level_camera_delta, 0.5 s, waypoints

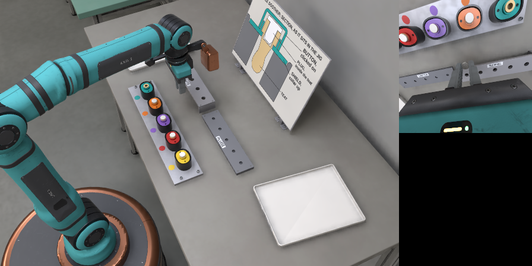R -102 1048 1044, 1 100 -1, -40 1 92, 16. Camera 2003, -3 78 63, 100 4 0

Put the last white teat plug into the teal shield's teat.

R389509559501499501484
